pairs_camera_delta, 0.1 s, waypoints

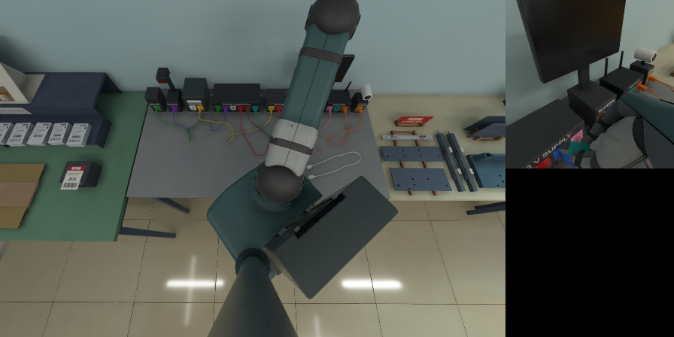R 193 -303 948, -38 -19 91, 89 -36 29, 3, tips 17 34 124, 16 59 126, 7 45 63. Base. Head -38 69. Camera 903, 0 -36 -93

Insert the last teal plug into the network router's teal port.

position x=+0 y=+0 z=+0 rotation rx=+0.6 ry=-0.1 rz=-0.4 grip=-3 thumb thumb_x=+0 thumb_y=+10 thumb_z=-3 index index_x=+1 index_y=-9 index_z=-3 middle middle_x=+0 middle_y=+0 middle_z=+1 | base forward=+28 left=-2 turn_left=-7.0
